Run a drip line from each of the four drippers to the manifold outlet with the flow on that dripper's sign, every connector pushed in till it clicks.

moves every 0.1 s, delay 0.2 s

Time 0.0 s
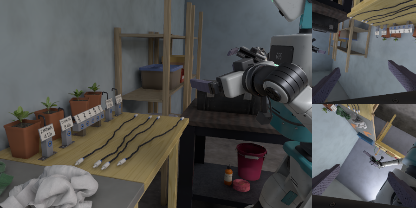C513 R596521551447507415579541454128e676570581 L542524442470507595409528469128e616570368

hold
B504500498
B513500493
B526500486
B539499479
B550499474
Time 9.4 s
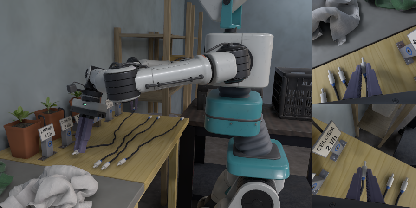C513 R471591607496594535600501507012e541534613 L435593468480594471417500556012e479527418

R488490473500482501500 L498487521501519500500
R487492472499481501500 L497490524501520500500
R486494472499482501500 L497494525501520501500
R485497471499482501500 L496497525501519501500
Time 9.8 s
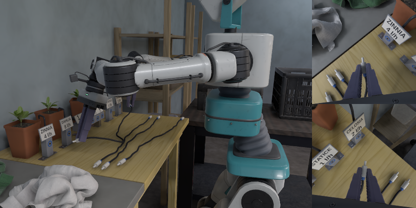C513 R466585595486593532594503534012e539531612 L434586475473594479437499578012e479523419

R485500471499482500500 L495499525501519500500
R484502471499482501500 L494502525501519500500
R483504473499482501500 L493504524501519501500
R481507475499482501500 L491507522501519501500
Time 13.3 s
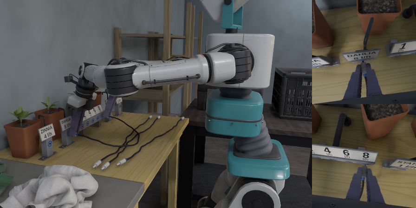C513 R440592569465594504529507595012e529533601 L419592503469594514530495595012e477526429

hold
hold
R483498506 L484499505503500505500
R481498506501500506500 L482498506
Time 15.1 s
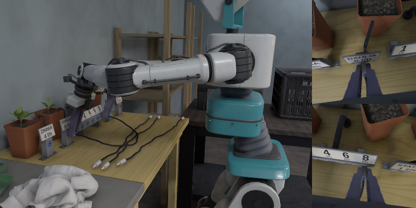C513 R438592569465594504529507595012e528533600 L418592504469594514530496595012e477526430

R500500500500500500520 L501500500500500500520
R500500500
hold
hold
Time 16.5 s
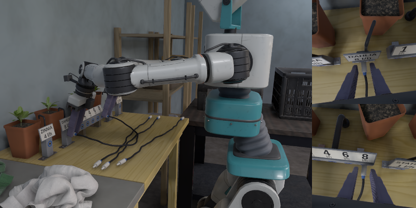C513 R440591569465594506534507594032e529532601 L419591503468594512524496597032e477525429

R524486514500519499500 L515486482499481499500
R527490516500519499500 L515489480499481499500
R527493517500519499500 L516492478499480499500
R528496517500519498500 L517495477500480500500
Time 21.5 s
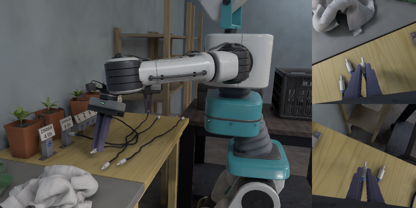C513 R491595603501594534600500497012e552526622 L451593465481594473415498553012e481521411

R480484490500481500500 L493487536502519501500
R478487490500482501500 L493491536502519501500
R476490490500482501500 L493494537502519501500
R474493490500481501500 L492496538502518501500
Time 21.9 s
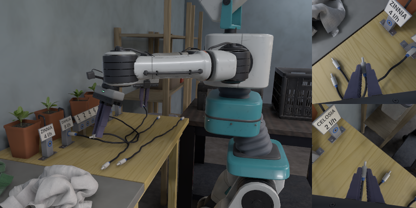C513 R483585599490594533596500529012e550522622 L448585482473595482437497577012e478517418

R474498490500481500500 L491498538502518501500
R474501491500482500500 L491500537501519501500
R473503491500482501500 L490502536501519501500
R473506492499481501500 L489504536502519501500
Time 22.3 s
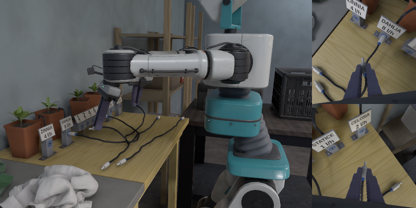C513 R471583594481594528584500555012e546521619 L444583498468595492461494592012e476517428

R475509493499481501500 L488507536502519500500
R476511495500481501500 L487509534502519501500
R478512497500481501500 L487511529502519501500
R481512499500482500500 L487513523502519501500
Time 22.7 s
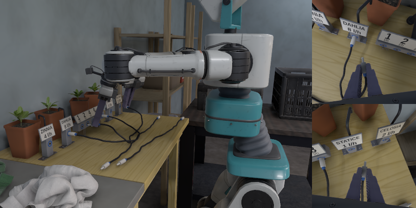C513 R460586591473594521565502576012e542522617 L438585514468595503489493599012e476518437

R486510500500482500500 L487512517502518501500
R490508500500482501500 L490510512502518501500
R493505500500486501500 L493507507501514501500
R496503500500491501500 L495504503501509501500
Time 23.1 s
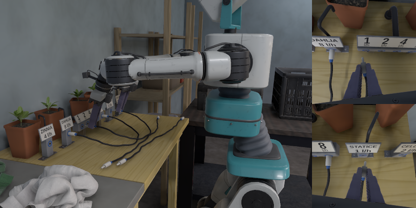C513 R452591590468594513541501591012e541524615 L433591523469594515517490598012e476521441

R498501500500495500500 L498502501501505500500
L500501500
hold
L500500500
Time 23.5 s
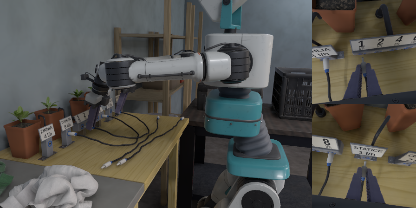C513 R451592590466594509529502596012e542525616 L431592524471593520530489595012e476523440

hold
R497500501 L497500501
R494500502 L494500502
R493500502 L493500503
R493500502 L493500503
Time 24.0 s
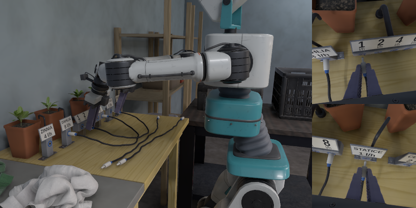C513 R450592590466594509529502596012e541525616 L430592525471593520529489595012e476523441

R492500503 L493500502
R491500503 L490500503
R487499504501500502500 L486500505500500502500
R481499506502500504500 L481499506501500504500
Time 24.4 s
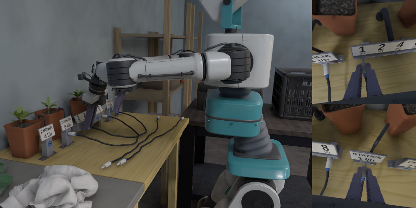C513 R448592591467594509529502596012e539525614 L428592525471594520529489595012e476523443

R479498507501500506500 L479498507502500505500
R476498508501500507500 L476498508503500506500
R476498508 L476498508
R477498507502500507500
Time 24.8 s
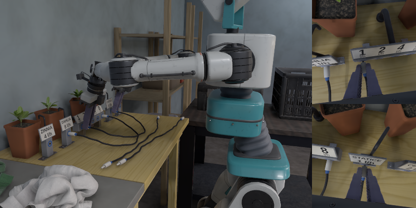C513 R446592592468594509530501596012e537525612 L426592526471594519530490595012e476523446

hold
hold
R490499503501500503500 L490499504502500503500
R499500500500500501500 L499500501500500501500
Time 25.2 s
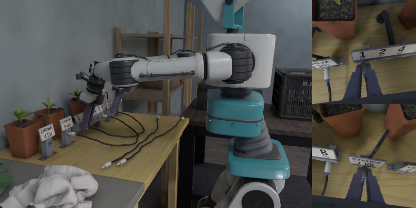C513 R445592592467594509530501596012e537525611 L425592526471594519530490595012e476523447

R501500500500500501500 L501500500500500500500
R500500499500500500520 L501500500500500500520
hold
hold
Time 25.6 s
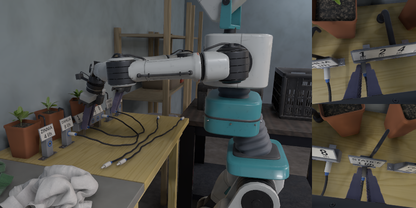C513 R445592592467594509530501596012e537525613 L425592526471594518530491595012e476523446

hold
hold
hold
R501501501
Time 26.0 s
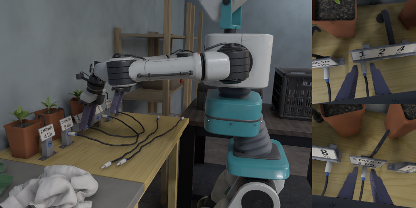C513 R445592592468594509530501596032e537525612 L426592526471594518530491595032e476523446

hold
hold
hold
R502496500500504500504 L501496498500497500490
R504492500500508500500 L503491494500493500500
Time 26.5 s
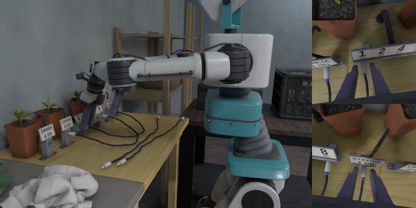C513 R446592592467594509530501596032e537525612 L426592526471594518530491595032e476523446

R511486501500512500500 L508485487499488500500
R518483501500516500500 L512482479498484500500
R524483503500519500500 L516483471498482499500
R529486504500519500500 L518487466499482499500
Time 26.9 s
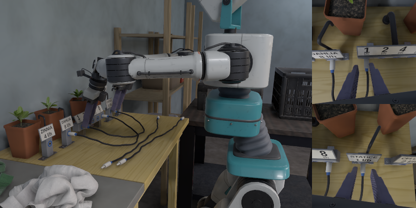C513 R448589592469594513540501592036e538523613 L427589523469594515520491598029e476521444

R532490504500519499500 L519491463499482499500
R533493505500519499500 L519494462498482499500
R533496505500518499500 L518497461498483499500
R534498506500518499500 L518499461498483499500
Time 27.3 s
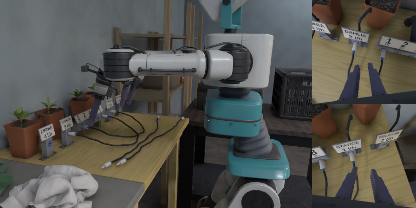C513 R462582594474594522567501574036e543520617 L436582507467594503489493599022e476516433

R534500506499519500500 L518501461498482499500
R534502506499519500500 L519502461498482499500
R533504506500519499500e511498506 L519503461498482498500
R533505505500518499500 L518505462499482498500
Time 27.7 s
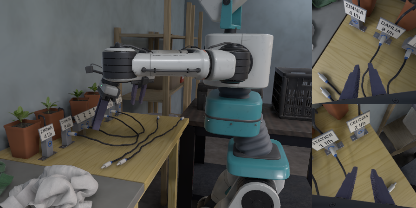C513 R477581597481594528585502553036e549520622 L444582491468594493463495593022e477515423

R534507505500518499500 L518507462499482499500
R534509505500519499500 L518508462498482499500
R530510505500519499500 L517509464498482499500
R527512505500519499500 L516511468498483499500
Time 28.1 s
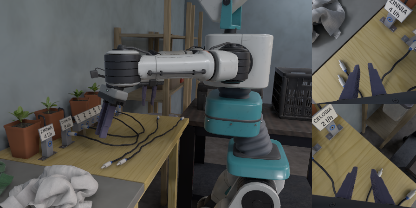C513 R491584599490594532596501527036e556520625 L453584474473595483440497580022e481517412

R522513504500519499500 L513513474498483499500
R515513502500518500500 L510513481498483499500
R508510501500514500500 L505510489499486499500
R504506501500509500500 L502507495499491500500
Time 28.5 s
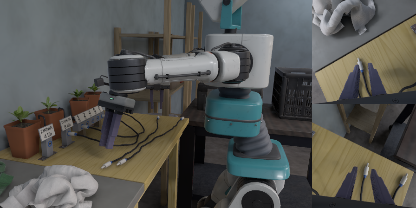C513 R502589602500594534600500498036e560523627 L459589461479594474421499561022e484519404

R501503500 L501504498499496500500
hold
hold
R500500500
